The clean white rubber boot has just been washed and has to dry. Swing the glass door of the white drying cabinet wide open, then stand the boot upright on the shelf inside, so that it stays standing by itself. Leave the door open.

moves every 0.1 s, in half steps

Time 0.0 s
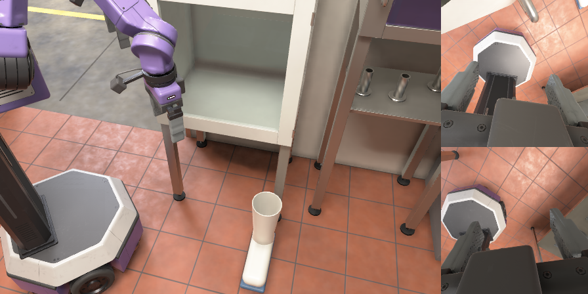C546 R466648412500600500551500414094e407538438 L423638494500600500551500414094e371565558

hold
R499502502502498501500
R496508511503492503500
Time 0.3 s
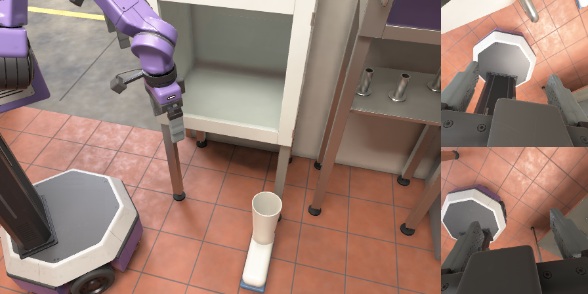C546 R466648412500600500551500414094e407538438 L423638494500600500551500414094e371565558

R492520531510480508500e516502495
R486534554518466510500e528506492
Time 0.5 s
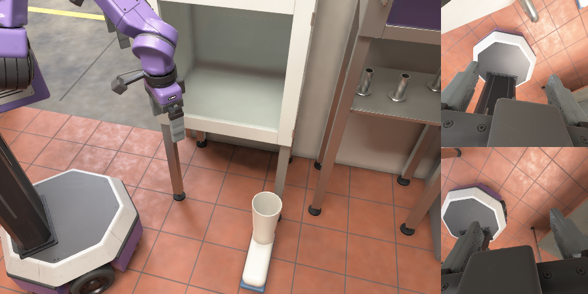C546 R466649414498600502555503416094e408538437 L422638493500600500551500414094e371565558

R479548577529452514500e542508487
R469556599539438515500e554512478
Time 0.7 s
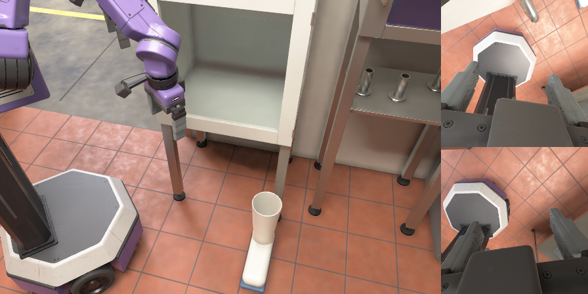C546 R464653420494599509565511425094e412539436 L422638494500600500551500414094e371565558

R461558618550428515500e563516470
R453554634560424509500e568520466
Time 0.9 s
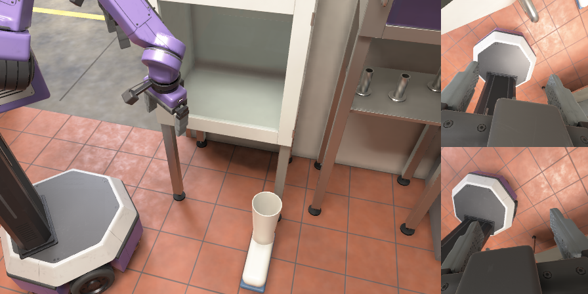C546 R461658430486597520578523442094e417541434 L423638494500600500551500414094e371565558

R447544647570422504500e573524463
R447530653579424497500e575530460
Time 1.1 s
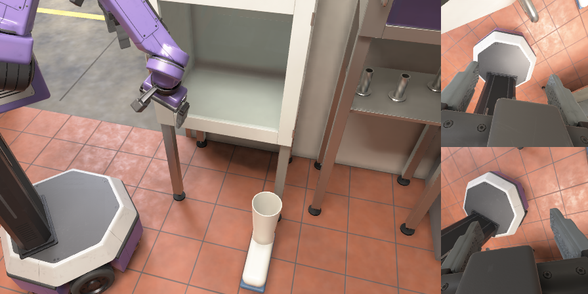C546 R457662442477591534588534467094e423543432 L423638493500600500551500414094e371565558

R447514653583430490500e573534457
R453498647585440484500e570536456
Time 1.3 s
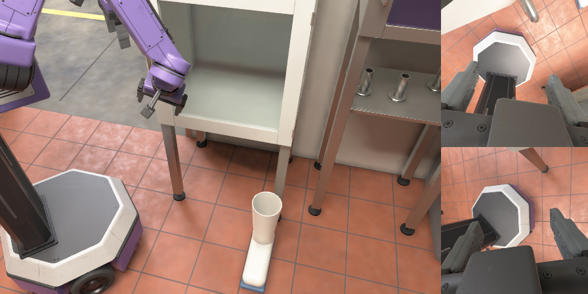C546 R452664455470582549593537496094e429545428 L423638494500600500551500414094e371565558

R461484637583452479500e563538456
R470474621578462475500e556538460
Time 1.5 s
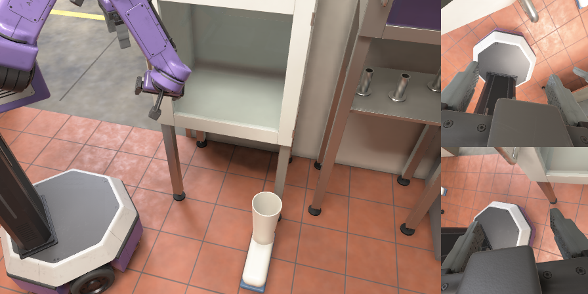C546 R448664467465570562593530520094e435549425 L423638494500600500551500414094e371565558

R481470601570474475500e546534463
R490468581559482475500e538530468
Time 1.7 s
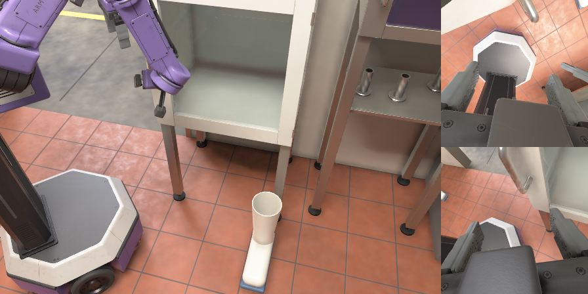C546 R446661477463558573593517534094e439552422 L423638494500600500551500414094e371565558

R495474559544490481500
R498480537530494487500
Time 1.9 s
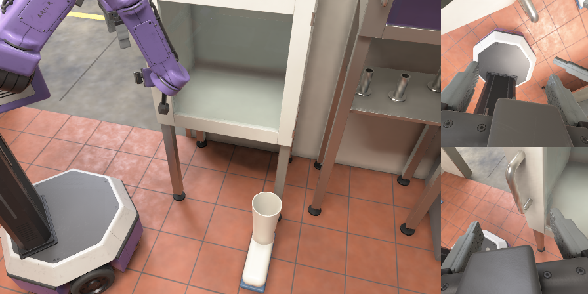C546 R446659483463549579592506539094e442554420 L423638494500600500551500414094e371565558

R500488519
hold
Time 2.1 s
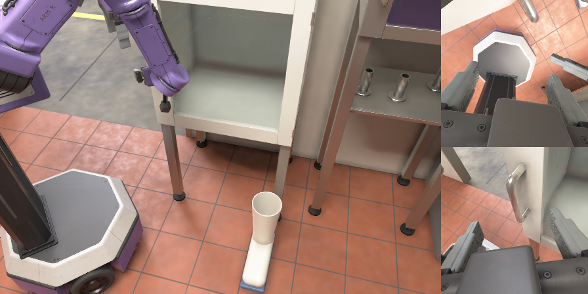C546 R446658485464545582592501540094e443555418 L423638494500600500551500414094e371565558

R499498502503500499500
hold
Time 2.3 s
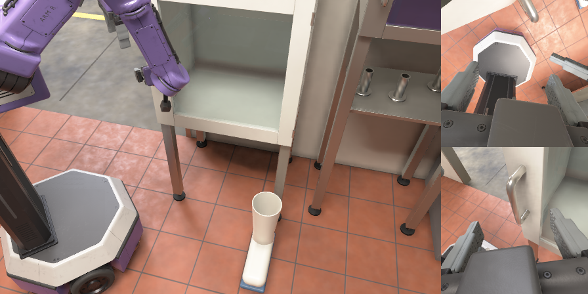C546 R446657485464545582592500540094e443555418 L423638494500600500551500414094e371565558

hold
R494506513500500500460 L487498496
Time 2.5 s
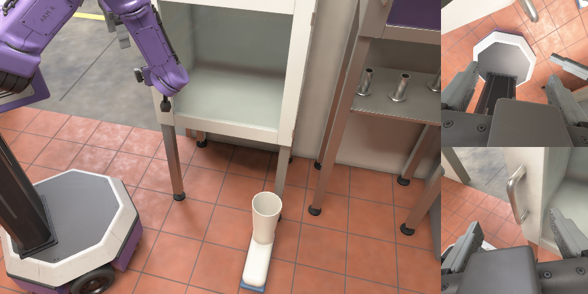C546 R446657485464544582592500540094e443555418 L423638494500600500551500414094e372565558

R489514526500500500460 L468494494500502500500
R480526548500500500460e510520533 L441486495501504498500
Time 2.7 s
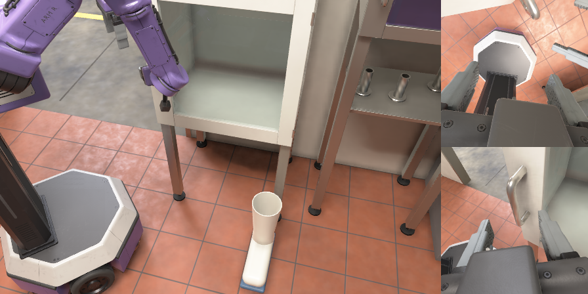C546 R445658487464544582591500540054e444556419 L421637493500600500551500414094e371565558

R473532561498500499482e513528542 L422480499501506498500
R470534564e513530544 L425478503
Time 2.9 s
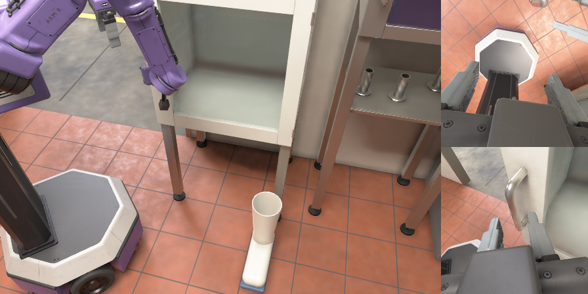C546 R443661492464544582591500540036e445558422 L414636493501600500549500413094e367564560

R473530556e511528537 L443482506500504500500
R479524544e509524530 L467490504
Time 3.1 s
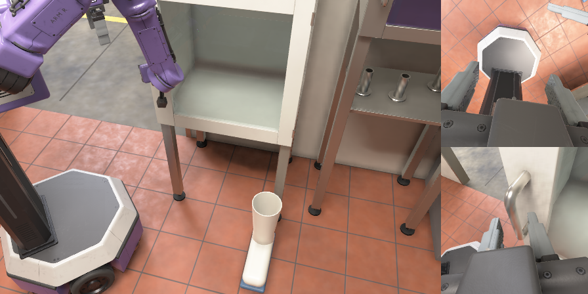C546 R440664497464545582591500541036e446561426 L409634493501600500548499412094e364563563

R487518534e505518523 L487496502
R493512521e504512514
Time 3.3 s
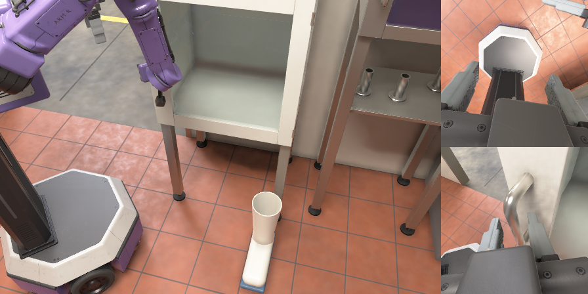C546 R439666501464545582591500540036e446562428 L407634493501600500548500412094e363562563

Re502506507
hold
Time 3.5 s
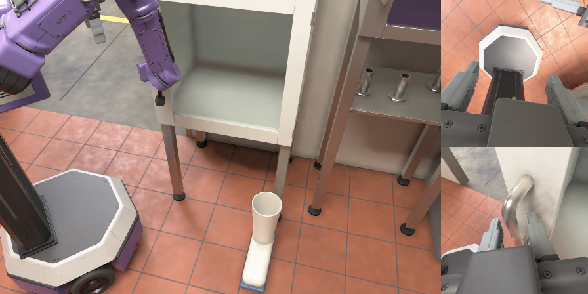C546 R439666502464545582591500540036e447563429 L407634494501600500548500412094e363562563

R501500498500500500464
hold
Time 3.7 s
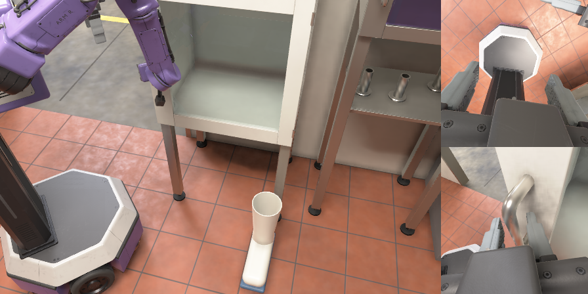C546 R439666502464545582591500540018e447563429 L407634493501600500548500412094e363562563

hold
R498500499
R499500497
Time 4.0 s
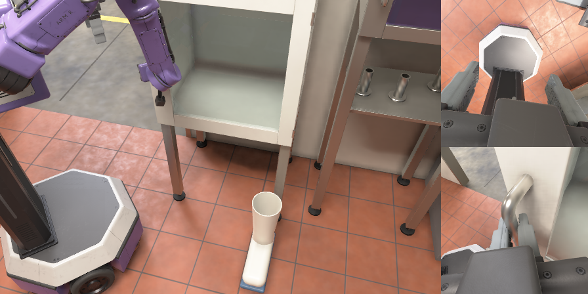C546 R439666502464545582591501540014e447563429 L407634494501600500548500412094e363562563

R497500484501498498500
R494500466501494498500
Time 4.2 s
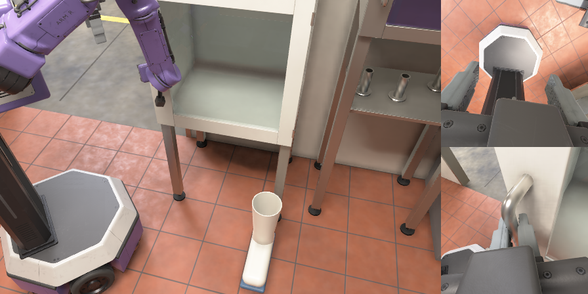C546 R439666501463545582591501541014e447563429 L407634494501600500548500412094e363562563

R492500442501490498500
R490500423501486498500e499488478
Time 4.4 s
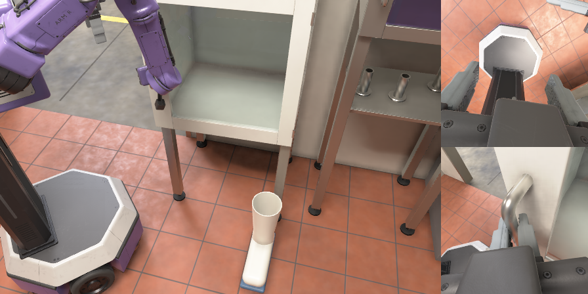C546 R438666496460545580590500544014e447563427 L407634494501600500548500412094e363562563

R492500403501482498500e498488474
R495500389501480498500e497488470
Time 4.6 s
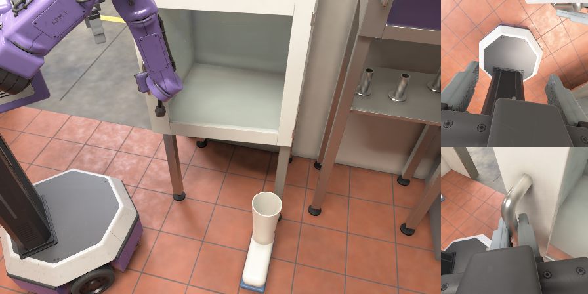C546 R437666487456545578587500549014e447562425 L407634493501600500548500412094e363562563

R499500375501478498500e501490465
R506500369501478498500e504494463
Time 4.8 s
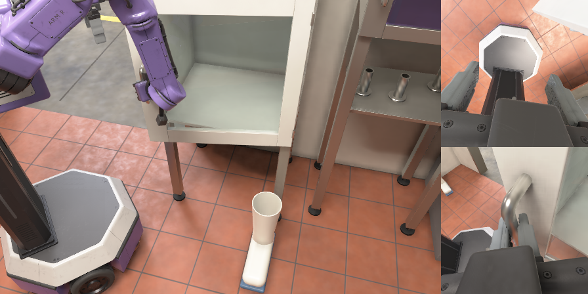C546 R437666476451545575583500555014e447561422 L407634494501600500548500412094e363563563

R511500365500476500500e505498466
R518500365500476500500e507504466
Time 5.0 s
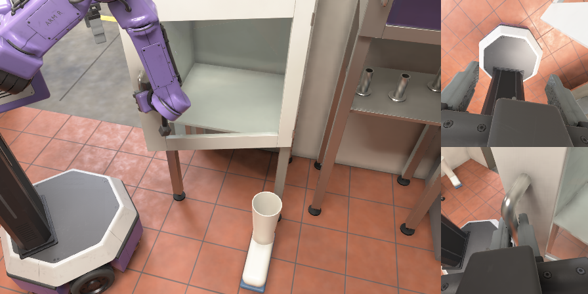C546 R438666464445545571579500561014e447561419 L407634493501600500548500412094e363562563

R526500365500476500500e511508468
R532500367501476498500e513514466
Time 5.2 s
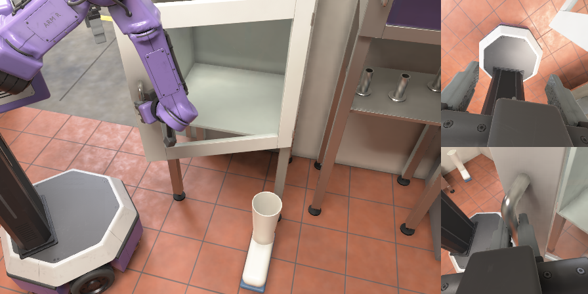C546 R440666453440544566574501567014e448561416 L407634494501600500548500412094e363563563

R540500368501476498500e515518467
R546500370501476498500e518524466
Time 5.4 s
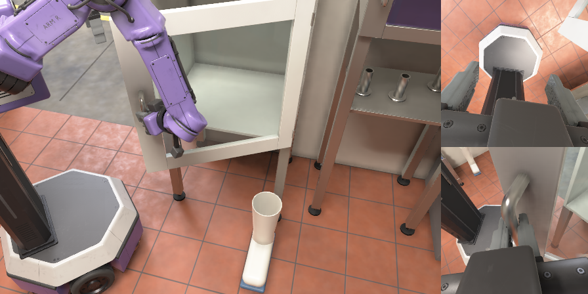C546 R443666441435545561569500573014e449563414 L407634493501600500548500412094e363562563

R553500372501476498500e520530466
R558500376500476500500e521536461
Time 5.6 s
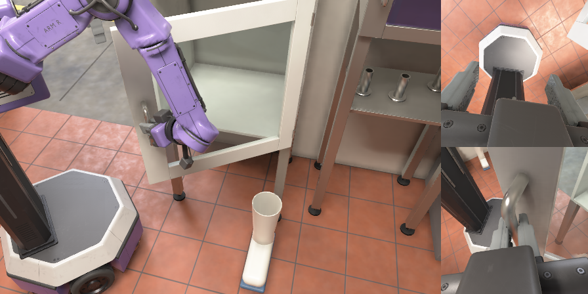C546 R448666430430544556563500578014e451565411 L407634493501600500548500412094e363562563

R563500382500478500500e520540458
R564500391501478498500e520542460
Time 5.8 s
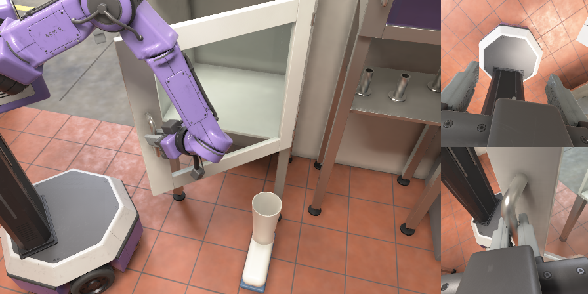C546 R453666420426544551557500582014e453569407 L407634493501600500548500412094e363562563

R554500413501484498500e515536467
R539500439501488498522
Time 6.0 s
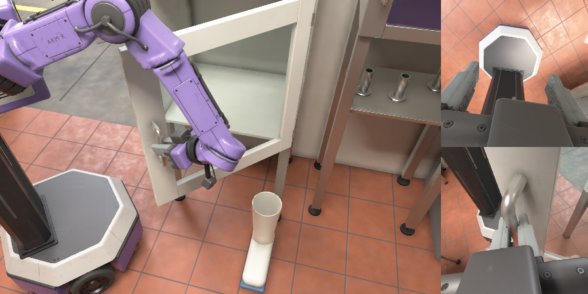C546 R458666413424544547553500585019e455572404 L407634493501600500548500412094e363563563

R521500467
hold
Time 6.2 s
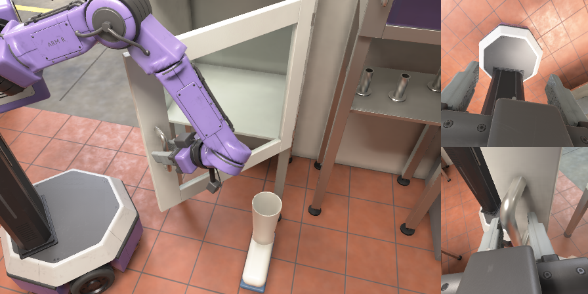C546 R459666410423544546551500586036e455574402 L407634493501600500548500412094e363562563

hold
hold
hold
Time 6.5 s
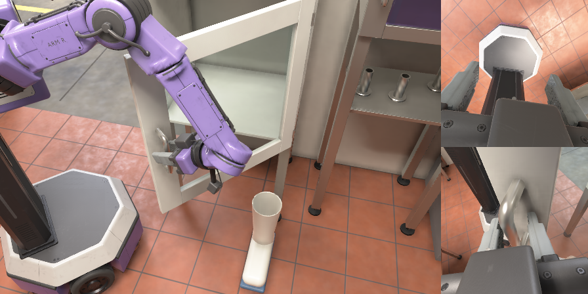C546 R460666410423544546551500586036e455574402 L407634493501600500548500412094e363563563

R511490493
R525480483499504502500
